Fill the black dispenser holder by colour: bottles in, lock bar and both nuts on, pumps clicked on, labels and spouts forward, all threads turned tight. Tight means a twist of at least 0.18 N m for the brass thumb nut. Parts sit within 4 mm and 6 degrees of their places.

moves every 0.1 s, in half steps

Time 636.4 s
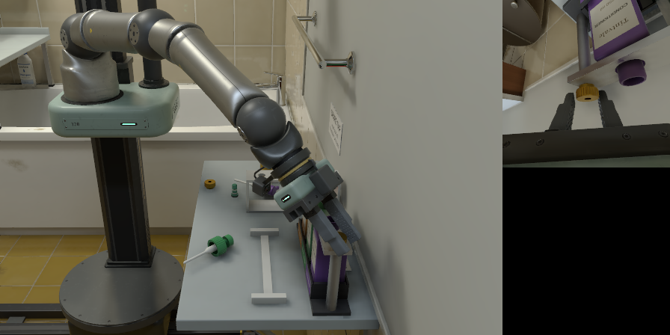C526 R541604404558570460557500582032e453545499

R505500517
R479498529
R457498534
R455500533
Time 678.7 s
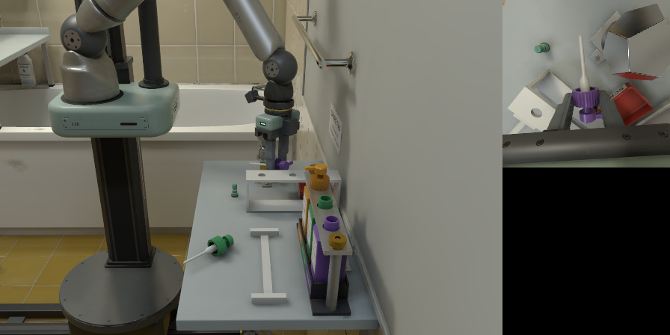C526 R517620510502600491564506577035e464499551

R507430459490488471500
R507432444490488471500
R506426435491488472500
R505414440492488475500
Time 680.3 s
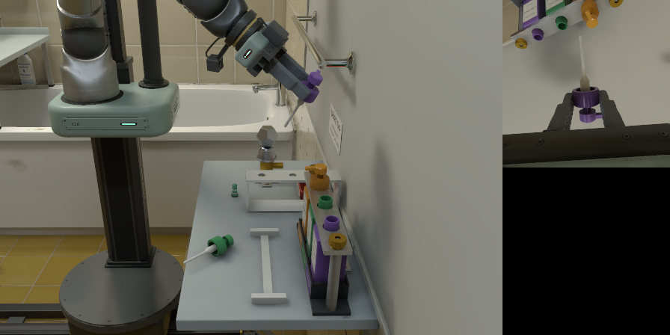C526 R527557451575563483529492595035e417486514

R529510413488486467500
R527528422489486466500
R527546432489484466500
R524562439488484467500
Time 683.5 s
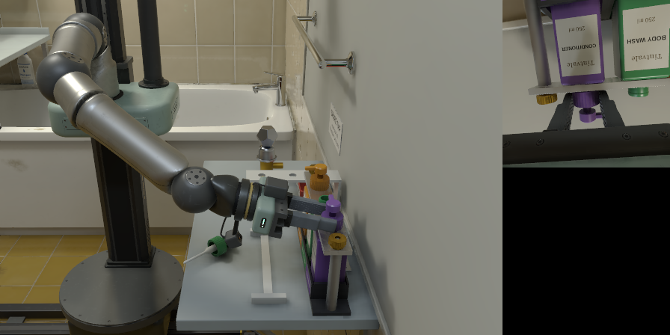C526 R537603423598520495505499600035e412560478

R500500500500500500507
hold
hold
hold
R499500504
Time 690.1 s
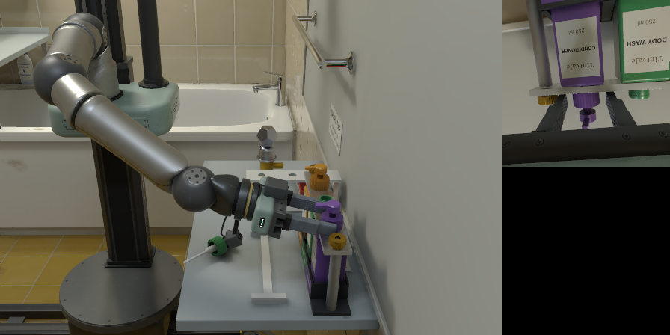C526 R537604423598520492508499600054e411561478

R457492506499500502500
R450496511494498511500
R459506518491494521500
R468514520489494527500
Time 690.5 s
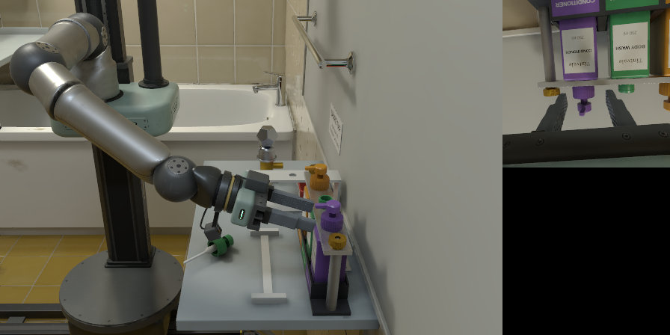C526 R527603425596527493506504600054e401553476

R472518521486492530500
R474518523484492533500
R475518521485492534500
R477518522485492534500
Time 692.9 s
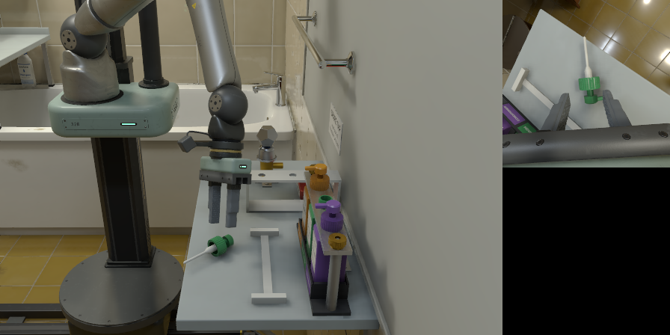C526 R487626453494591458435528571046e464507534

R495504503
hold
hold
R499514494
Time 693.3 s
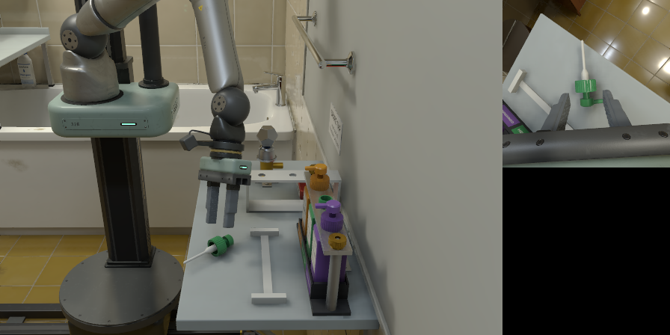C526 R486626453491590456434528570046e466509536

R499528486
R498534483
R497534485
R496530486
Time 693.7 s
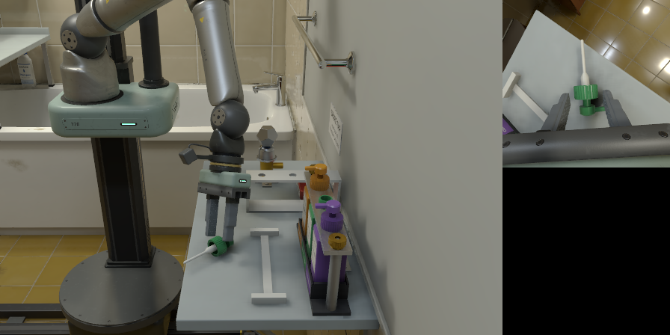C526 R486633450491590457434527570046e468514532

R499524489
R499514494
hold
hold
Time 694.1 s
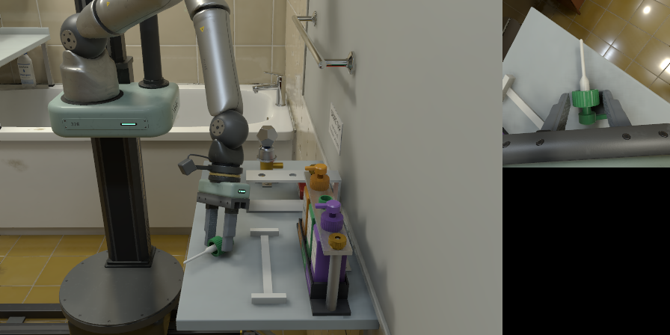C526 R486637449491590457434527570046e468517530

R500498500500500500483
hold
hold
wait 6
R500498500
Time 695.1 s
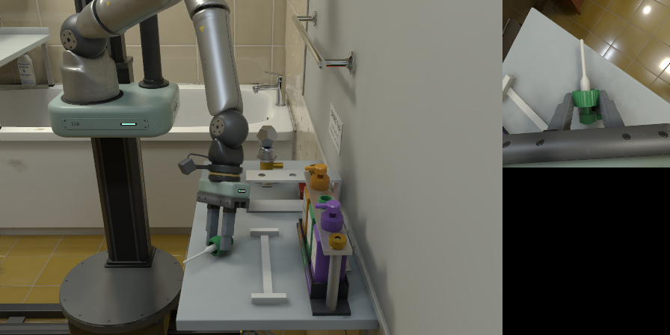C526 R486636449491590457434527570035e468517530

hold
hold
hold
R501478498
R504456498503502497500
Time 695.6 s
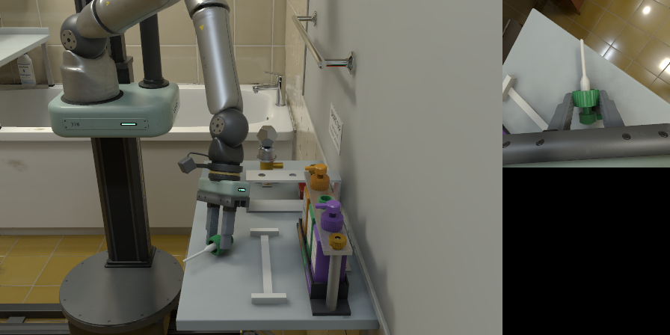C526 R486636449491590457434527570035e467515531

R514450499509502489500
R527456496516502480500
R536460493519504474500
R541462494521504471500
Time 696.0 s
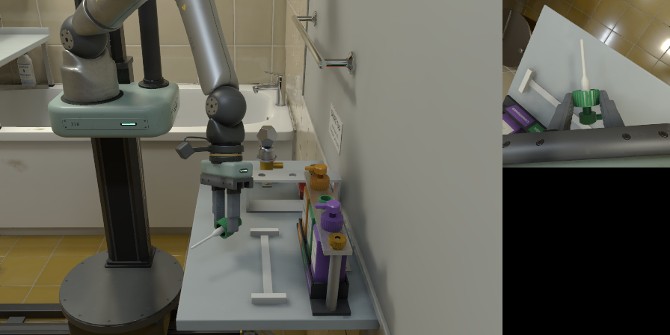C526 R490625448500593464438528574035e457506523

R542462496522502469500
R541462494522502469500
R541462494521504471500
R542462493523504472500e452502458
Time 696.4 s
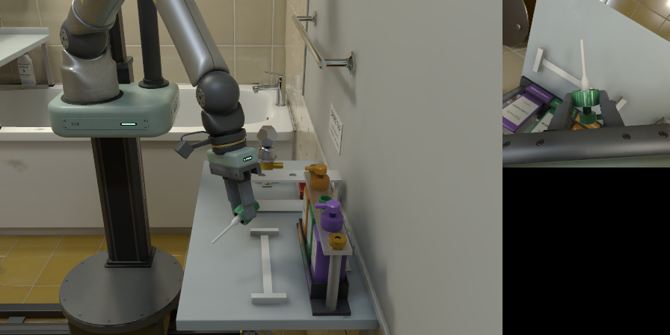C526 R500616447523596481448528581035e443502512

R542460493522504469500e453506459
R542462496522504469500
R537466496520502472500
R533470494517502475500
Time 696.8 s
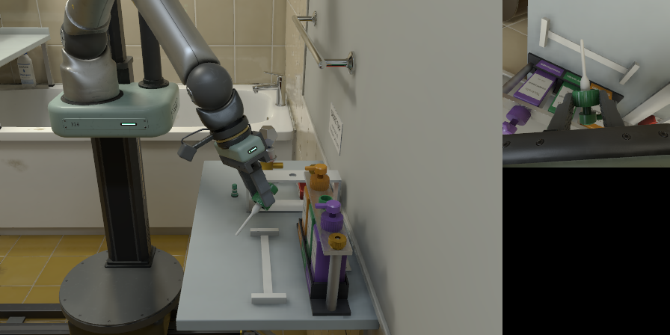C526 R508608446541591494455525586035e433504504

R531470494516502477500
R529468496516502477500
R533464494517504475500
R539460493520504472500
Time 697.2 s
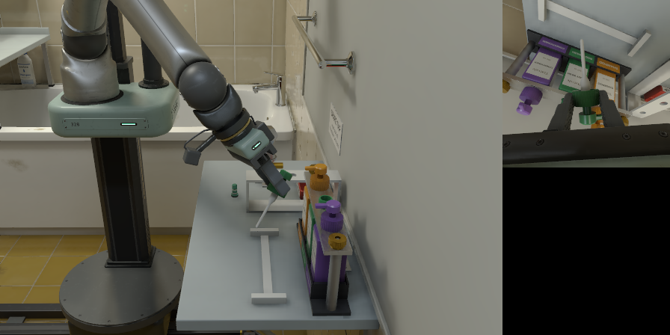C526 R516600444558581506462521590035e427508498

R541460494521502471500
R539458493522504469500
R539456493524504470500
R539456490521504471500
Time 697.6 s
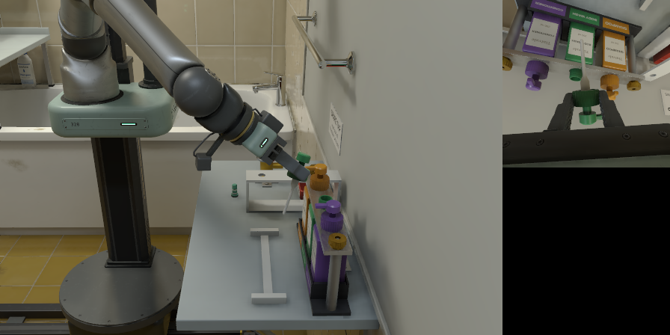C526 R524592443573567515468514594035e423516491

R539456490521504471500
R538456492521504471500
R536460493520502472500
R529466493517502475500
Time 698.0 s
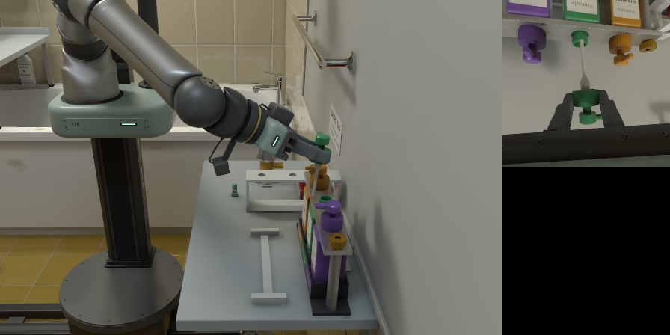C526 R533582441586547523472504596035e422524487

R518488494511502483500
R510510498
R504514501501500498500
hold
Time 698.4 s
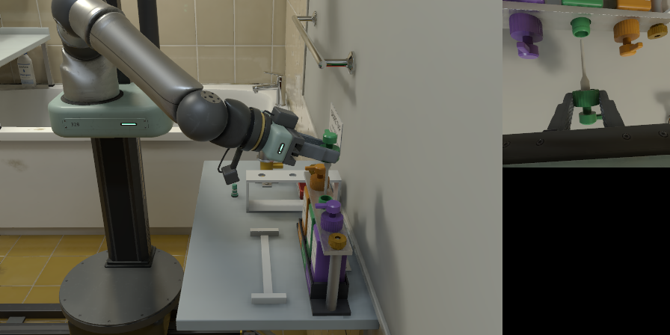C526 R536581440590536525473500596035e422530485

hold
hold
R500516500
R500534500
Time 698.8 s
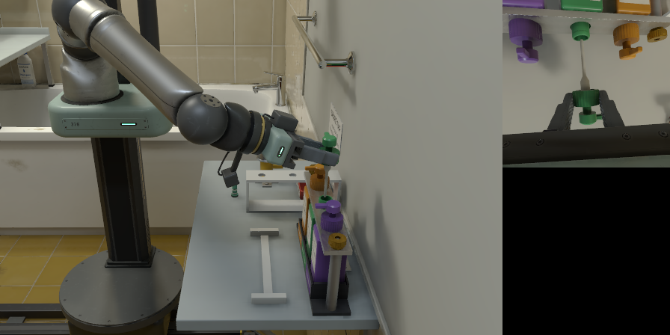C526 R536583441590536525473500596035e422530485

R503548500
R502554501
R500554500502502501500
R498550499
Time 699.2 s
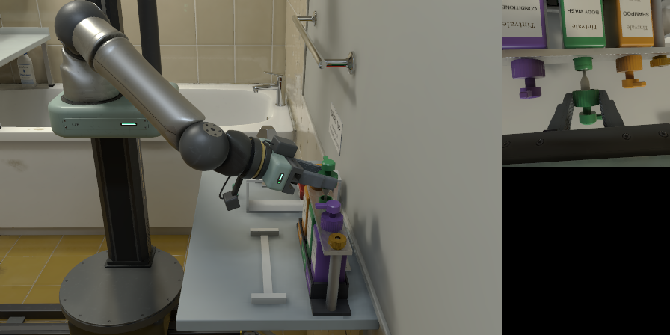C526 R536595440590536525474499596035e423537483

R500542500500500500500
R502536501
R500530500
R498524499
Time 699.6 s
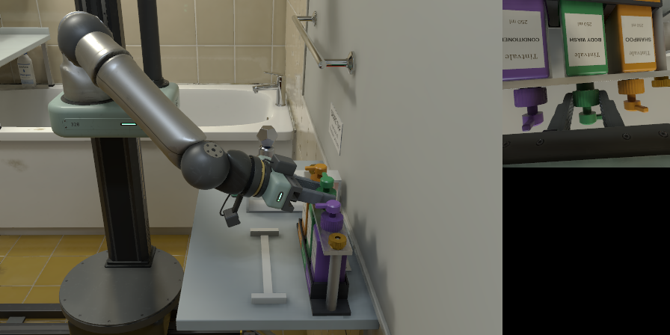C526 R536602440590536525473500596035e424543482

R500514500
Re506498502
hold
hold
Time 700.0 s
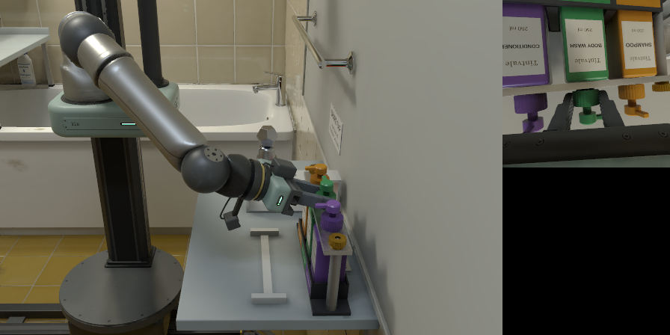C526 R537603441590536525474500596035e425544483

R497500500500500500510
R499500502500500500507
R500500500
hold
hold
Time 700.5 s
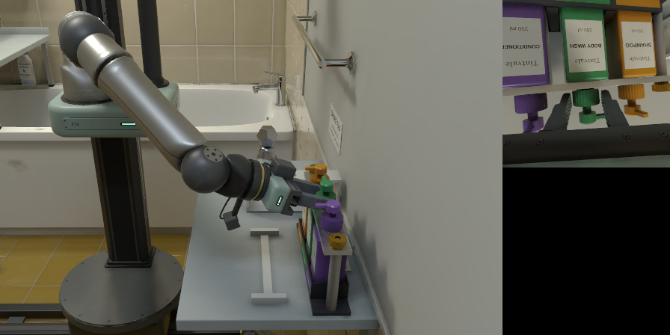C526 R536603441590536525474500596042e424544483

R499500504
R498500509
R504500508
R511500506
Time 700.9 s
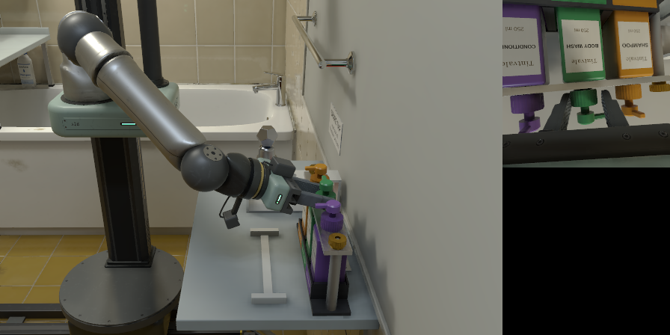C526 R536603442590536525474500596042e424543482

R515500504
R514500501
R511500493
R506500487
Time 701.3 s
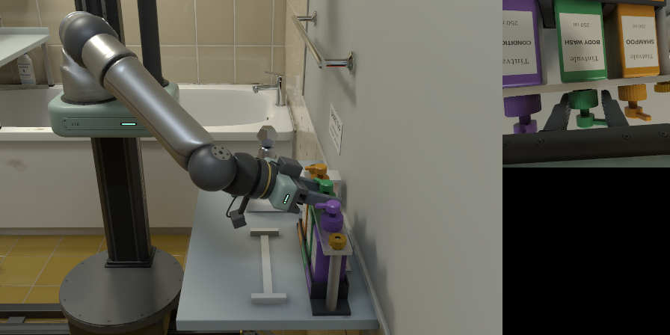C526 R539603442590536525473500596042e426544483

R496500486
R486500491
R482500493
R483500496
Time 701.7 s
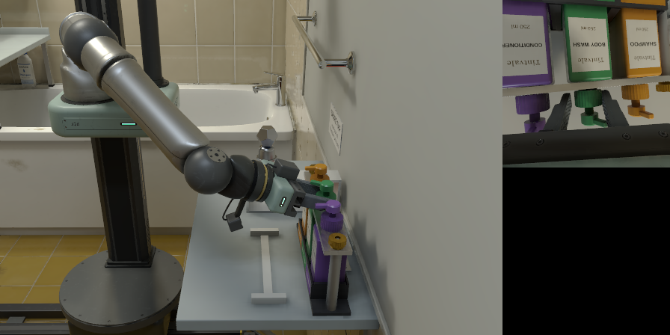C526 R537604440590536525474500596042e426545483

R488500506
R493498515
R500498513
R505500504
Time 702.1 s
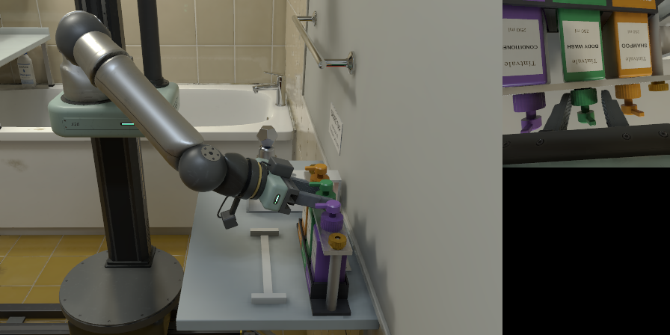C526 R535603441590536525474500597042e423542482

R506502499
R504502495
R502500494
hold
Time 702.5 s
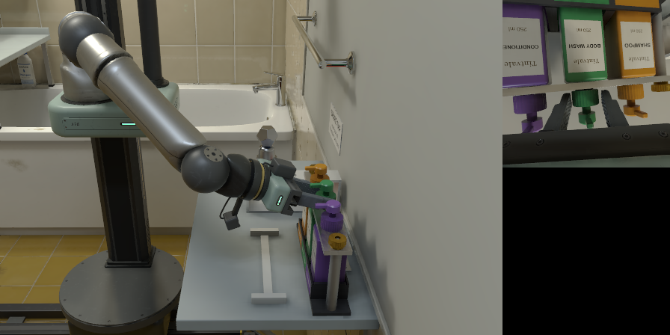C526 R536603441590536525474500596042e424544482

hold
hold
R498500499500500500460
R500500500500500500460
R500500500500500500465
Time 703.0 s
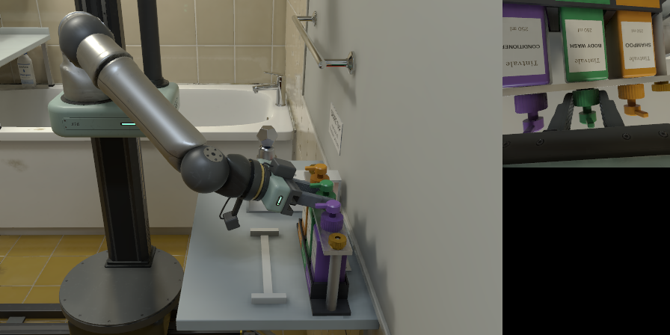C526 R536603441590536525473500596035e424544482

hold
R500500500500506500500
R501500498500516500500
R498500499500518500500
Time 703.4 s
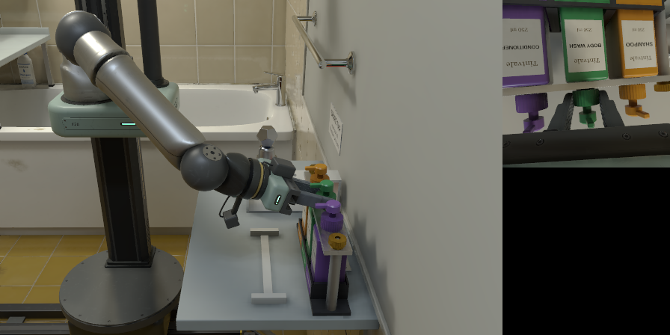C526 R536603440591536522477500597035e422542482

hold
R500504500499502502500
R504512501499500504500
R504518501501500506500
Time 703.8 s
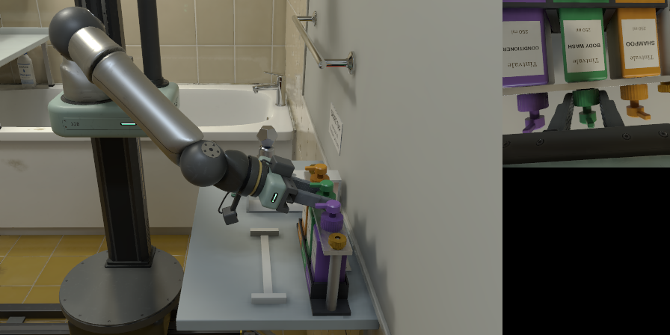C526 R536603440592537516483500599035e421540482

R504522501501500506500
R504526501499500507500
R504528501
hold
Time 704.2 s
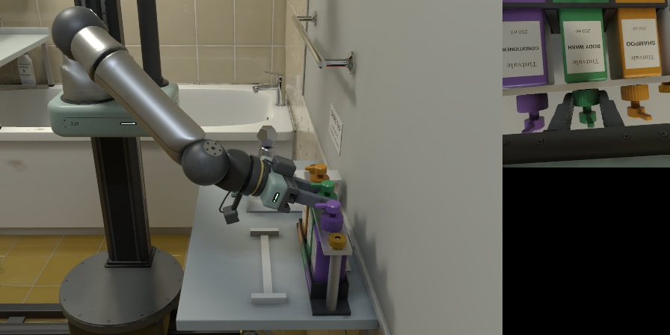C526 R537604440591538516483500599035e422540482

R502530501499500507500
hold
hold
R500516500500500503500
R497502500500500497500
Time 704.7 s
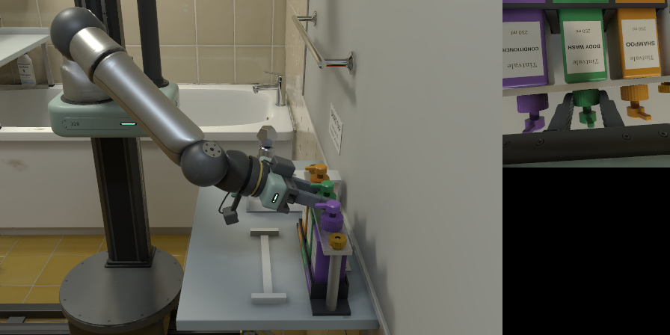C526 R537604440592537516483500599035e421540482

R497496500500500497500
R500494500
R500492500
R500494500
hold
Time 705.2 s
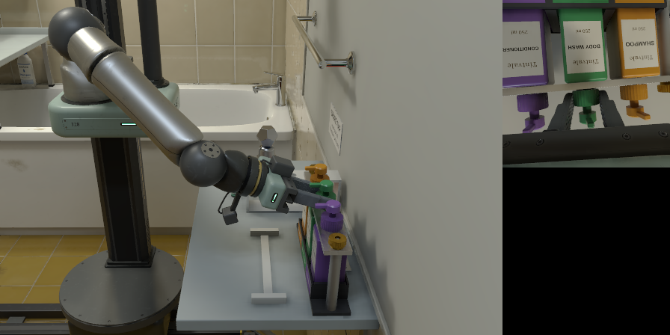C526 R536604440592536516483500599035e420540482

hold
R500496500
R500500500500500500519
hold
hold
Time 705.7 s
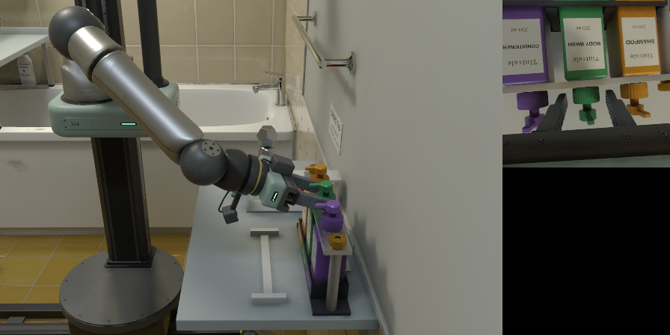C526 R536603440592536516483500599054e420540482

hold
hold
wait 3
R500502500
hold
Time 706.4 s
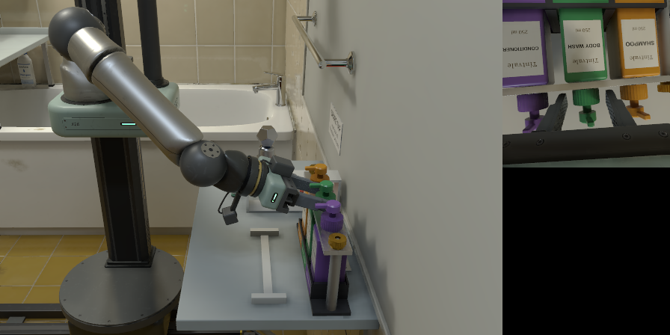C526 R536604440592536516483500599054e420540482

hold
hold
R478492498
R455482495
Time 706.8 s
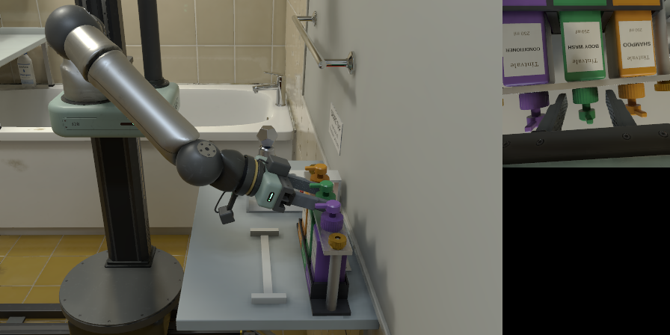C526 R533602440592536516483500599054e419539481

R439472489500500503500
R435466491498500509500e464440507
R430456495498500519500
R429444499496500527500
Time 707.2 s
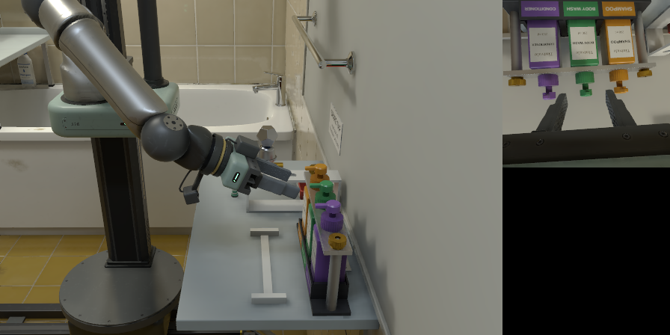C526 R520595438589543515484500599054e410526483

R430442500496498530500
R434444498496498530500
R446454497495500525500
R462466500498500519500
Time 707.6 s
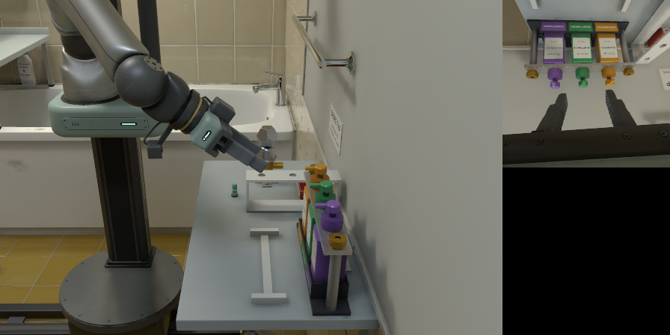C526 R505583438577562513484500599054e409507492

R480484499500500510500
hold
hold
hold
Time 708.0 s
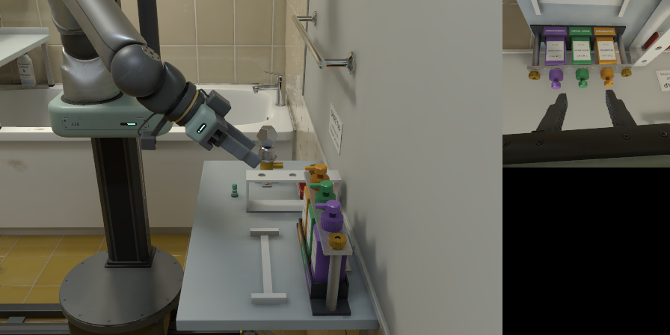C526 R504581438575564513484500599054e409504494

hold
hold
hold
hold
